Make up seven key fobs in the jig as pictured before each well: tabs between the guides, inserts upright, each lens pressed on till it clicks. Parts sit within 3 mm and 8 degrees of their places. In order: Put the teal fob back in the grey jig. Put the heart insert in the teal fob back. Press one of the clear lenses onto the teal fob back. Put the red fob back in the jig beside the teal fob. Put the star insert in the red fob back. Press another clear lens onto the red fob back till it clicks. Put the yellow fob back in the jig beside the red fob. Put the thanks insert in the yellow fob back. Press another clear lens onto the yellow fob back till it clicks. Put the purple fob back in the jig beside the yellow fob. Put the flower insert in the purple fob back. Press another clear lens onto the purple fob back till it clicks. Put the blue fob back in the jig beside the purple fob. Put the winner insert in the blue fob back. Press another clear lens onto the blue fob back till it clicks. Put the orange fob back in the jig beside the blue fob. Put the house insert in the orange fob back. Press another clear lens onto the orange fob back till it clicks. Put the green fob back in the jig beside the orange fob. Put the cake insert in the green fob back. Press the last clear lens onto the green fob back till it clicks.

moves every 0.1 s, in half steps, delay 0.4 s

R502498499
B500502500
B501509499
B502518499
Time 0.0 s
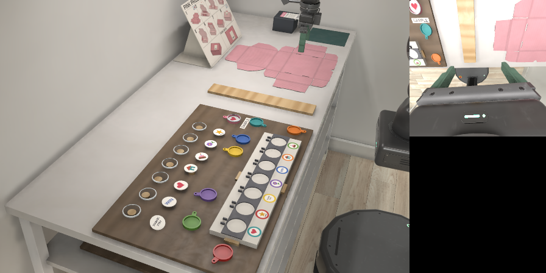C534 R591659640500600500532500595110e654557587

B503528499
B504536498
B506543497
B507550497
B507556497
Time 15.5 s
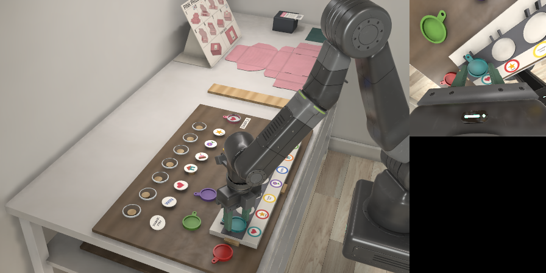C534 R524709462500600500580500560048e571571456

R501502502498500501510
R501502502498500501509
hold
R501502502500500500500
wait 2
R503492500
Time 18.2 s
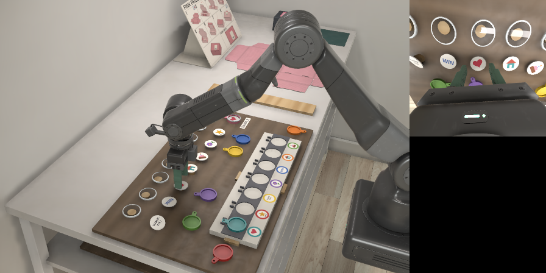C534 R485708502501600499521500598051e551588479

R502504499
R502512499
R502518499
R503518500
R503514500
R503508500
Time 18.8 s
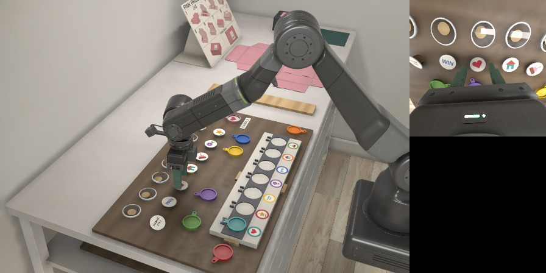C534 R485709503500600500521500598051e550588479

R503504500500500500484
hold
hold
hold
hold
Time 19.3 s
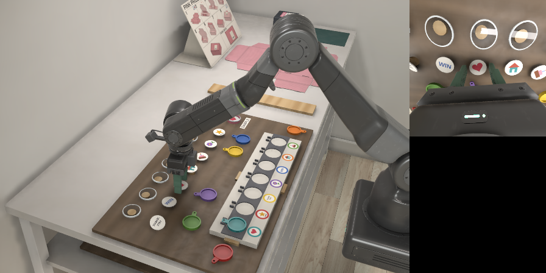C534 R485712503500600500521500598051e549590479

hold
R500492500500500500495
R500482500
R506468495500502500500
R514458486501504502500
R533462468500508500500
R553478444500516500500
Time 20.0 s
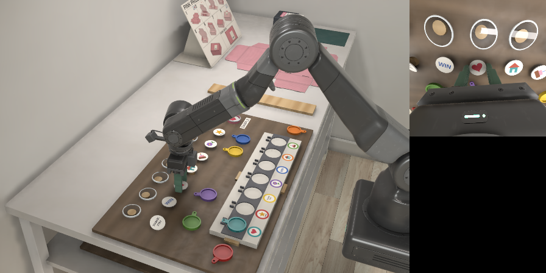C534 R485712503500600500521500598039e549590479

R565492428500520500500
R572498423500522500500
R575500421500524500500
R575500421499526498500
R573500422499524498500
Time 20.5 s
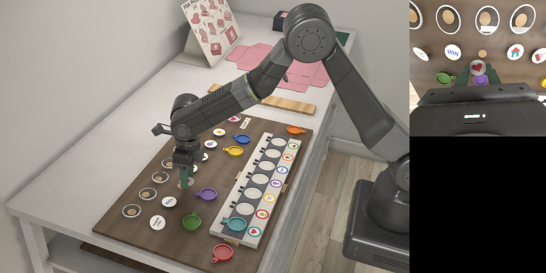C534 R494704494500600500530500595039e559580473

R572502423498524501500
R565504431498522501500
R555506444499518498500
R538506461499512498500
R519502479
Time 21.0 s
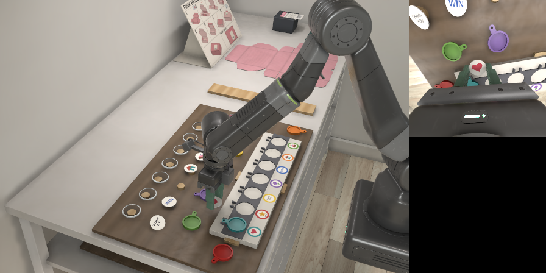C534 R511704474500600501549499587039e568573464

R509500492500502500500
hold
hold
hold
hold
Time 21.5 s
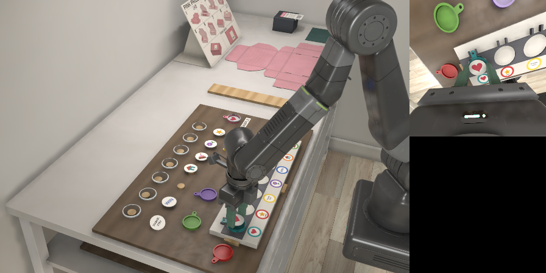C534 R524706461500600500560500580039e574569457

hold
R503502500
R504510502
R504512502
R501508502
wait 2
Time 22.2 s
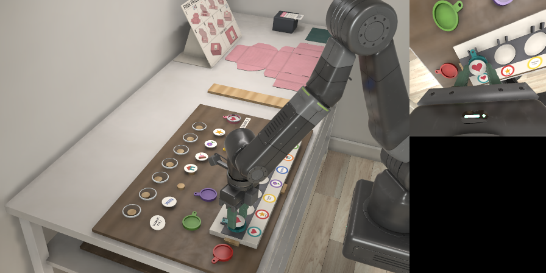C534 R524707461500600500561500579039e573570456

hold
R503500500500500500510
R503500500500500500508
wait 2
R501492502
R501482502
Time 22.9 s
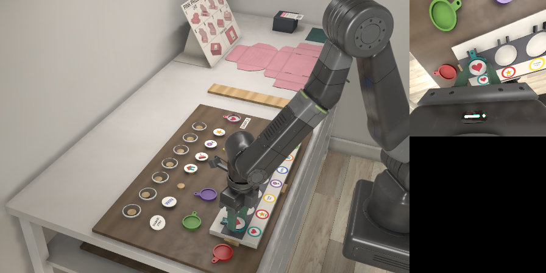C534 R524708461500600500561500579043e572571456

R493476504498496501514
R474480506498492501500
R448488512500484500500
R419496517500476500500
R400498520500472500500
